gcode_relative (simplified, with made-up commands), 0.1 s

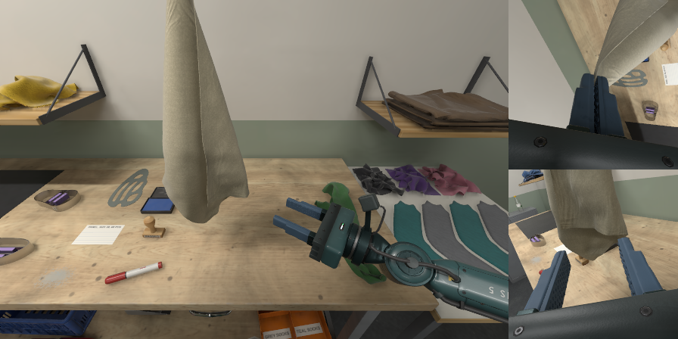R 420 -65 890, 54 84 0, 84 -54 0, 50. L 505 107 1267, 49 2 -87, -72 58 -39, 2. Base. Head 0 34. Camera 118 0 1204, 83 0 -56, 0 -100 0

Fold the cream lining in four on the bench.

T2 G91 G1 X0.0 Y0.0 Z0.0 A0.0 B0.0 C0.0 S0.0
